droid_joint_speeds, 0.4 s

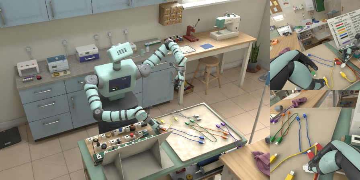R joints 80 24 -54 78 92 -67 100, 556 129 53, -38 72 -58, 89 12 -43, 0, tips 10 33 105, 15 41 105, 5 37 60. L joints 59 130 -41 120 155 -49 31, 426 333 247, 0 -50 -87, -100 0 0, 15, tips 12 -20 104, 13 -59 105, 6 -36 62. Torso joints 184. Base. Camera 1841 -606 1320, -77 33 -55, 41 91 -2

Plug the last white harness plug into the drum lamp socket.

[-0.08, -0.04, -0.03, -0.04, -0.08, 0.08, -0.07, 1.00, 0.000, 0.000, 0.000, 0.000, 0.000, 0.000, 0.000, 0.000, 0.000, 0.00, 0.00, 0.00, 0.00, 0.00, 0.00, 0.00, 0.81, 0.000, 0.000, 0.000, 0.000, 0.000, 0.000, 0.000, 0.000, 0.000, 0.000, 0.000, 0.000, 0.000]
